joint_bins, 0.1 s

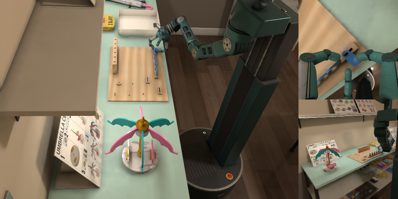R joints 87 41 65 60 -90 104, 252 -535 37, 35 -9 -93, -93 4 -36, 44, tips 0 -30 136, 26 15 136, -26 15 136. Torso joints 609. Base. Camera 881 903 1183, -27 -64 -72, -94 32 7

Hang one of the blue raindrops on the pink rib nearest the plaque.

128 128 125 128 130 126 75 128 128 128 128 128 128 128 128 128 128 128 128 128
